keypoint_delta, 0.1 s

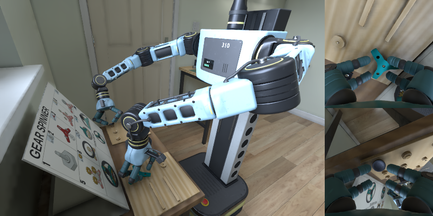R -238 427 630, 30 82 -48, 95 -23 21, 27, tips 19 -21 109, 19 22 109, -19 21 109, -19 -21 109. L -62 438 362, 0 100 1, -51 1 -86, 29, tips 19 22 109, 19 -22 109, -19 -22 109, -19 22 109. Base. Camera 449, 1 46 89, 100 -3 0

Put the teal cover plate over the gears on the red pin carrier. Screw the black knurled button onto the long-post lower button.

R500500500496501499504499501t500500500i500500500m500500500r500500500 L500504500497500496502500503t500500500i500500500m500500500r500500500 B500500500
